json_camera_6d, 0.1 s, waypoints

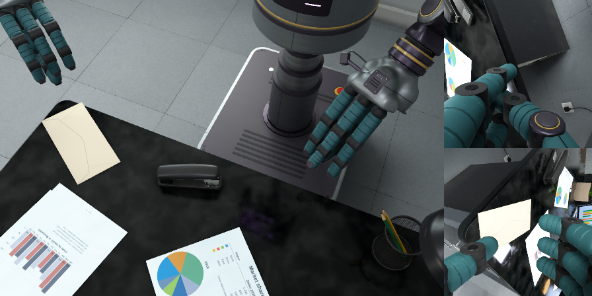R -405 -187 1061, 47 88 10, 33 -7 -94, 59, tips 0 -45 232, 37 43 235, 0 43 235, -37 42 235. L 244 8 988, -53 75 40, 59 -1 81, 0, tips 0 -27 228, 37 -14 248, 0 -50 253, -37 -15 249. Camera 900, 0 -55 -84
{"right": {"position": [-0.405, -0.187, 1.061], "rotation": [0.818, -0.478, 0.319, 0.327, -0.069, -0.943], "gripper": 0.059, "thumb": [0.000, -0.045, 0.232], "index": [0.037, 0.043, 0.235], "middle": [0.000, 0.043, 0.235], "ring": [-0.037, 0.042, 0.235]}, "left": {"position": [0.244, 0.008, 0.988], "rotation": [-0.609, -0.662, 0.436, 0.591, -0.012, 0.807], "gripper": 0.000, "thumb": [0.000, -0.027, 0.228], "index": [0.037, -0.014, 0.248], "middle": [0.000, -0.050, 0.253], "ring": [-0.037, -0.015, 0.249]}}

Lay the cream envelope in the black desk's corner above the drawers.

{"right": {"position": [-0.399, -0.217, 1.047], "rotation": [0.813, -0.488, 0.318, 0.323, -0.077, -0.943], "gripper": 0.059, "thumb": [0.000, -0.045, 0.232], "index": [0.037, 0.043, 0.235], "middle": [0.000, 0.042, 0.234], "ring": [-0.037, 0.042, 0.235]}, "left": {"position": [0.243, 0.007, 0.988], "rotation": [-0.613, -0.658, 0.437, 0.590, -0.015, 0.807], "gripper": 0.000, "thumb": [0.000, -0.056, 0.203], "index": [0.037, -0.014, 0.248], "middle": [0.000, -0.027, 0.251], "ring": [-0.037, -0.014, 0.248]}}
